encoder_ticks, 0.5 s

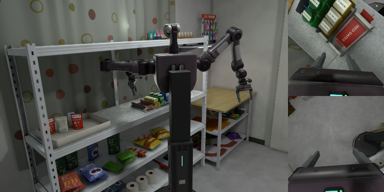R joints 10 137 -75 119 -38 14 78, 72 -591 126, -28 -9 -95, -20 98 -4, 110. L joints 99 72 -102 114 -70 -1 25, 470 278 153, 22 -17 -96, -93 27 -26, 67. Torso joints 934. Base. Camera -1504 364 633, 96 -8 -26, -10 -99 -5
2156,3604,1191,3399,1617,2213,2932,110,3170,2864,891,3350,1257,2042,2336,67,934,0,0,2048

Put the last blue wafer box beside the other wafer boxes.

2155,3603,1193,3399,1615,2212,2933,110,3158,3100,918,3421,1221,2022,2414,67,934,0,0,2048
